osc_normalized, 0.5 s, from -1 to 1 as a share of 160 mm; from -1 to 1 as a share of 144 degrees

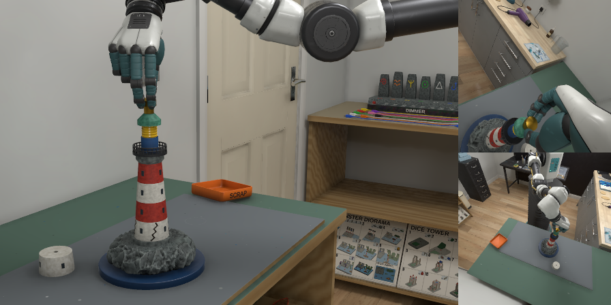R 625 -294 1147, 0 1 -100, 35 94 0, 17, tips 15 30 124, 23 63 125, 6 61 125, -10 42 56, -22 41 51. Base. Camera 764 618 1268, -28 -93 -22, -96 29 1

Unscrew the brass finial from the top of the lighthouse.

[0.005, -0.002, -0.003, -0.002, -0.001, 0.038, 0.96, 0.000, 0.000, 0.000, 0.000, 0.000, 0.000, 0.000, 0.000, 0.000, 0.000, 0.000, 0.000, 0.000, 0.000, 0.000, 0.000, 0.000, 0.000]
